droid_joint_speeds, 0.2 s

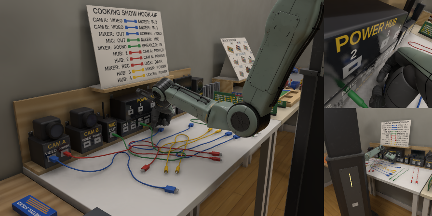R joints 65 11 91 -28 -73 76, 264 -568 12, 25 -23 -94, -68 -73 0, 2, tips 22 39 129, 24 69 131, 8 52 89, -13 48 80. Torso joints 681. Base. Camera 624 500 426, -33 -90 -27, -94 35 -1

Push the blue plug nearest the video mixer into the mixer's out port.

[0.00, 0.00, -0.12, -0.01, 0.11, 0.04, 1.00, 0.000, 0.012, 0.000, 0.003, -0.015, 0.000, 0.000, 0.000, 0.000, 0.000, 0.000, 0.000, 0.000, 0.000, 0.000, 0.00]
